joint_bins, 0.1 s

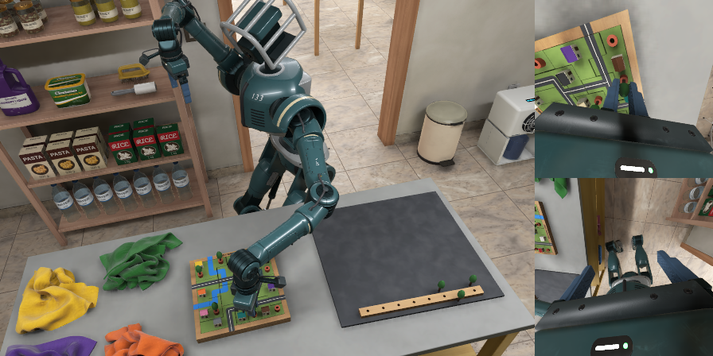R joints 148 17 -106 86 -36 99 -115, 350 -42 405, 0 0 -100, 0 -100 0, 110. L joints 68 67 -59 58 -103 94 122, 469 587 66, 0 0 -100, 73 69 0, 17. Torso joints 363. Base. Camera 654 1128 1090, -33 -65 -69, -86 51 -8

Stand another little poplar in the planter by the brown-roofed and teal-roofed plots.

128 128 128 128 128 128 128 255 127 128 128 128 128 127 128 0 128 128 128 128
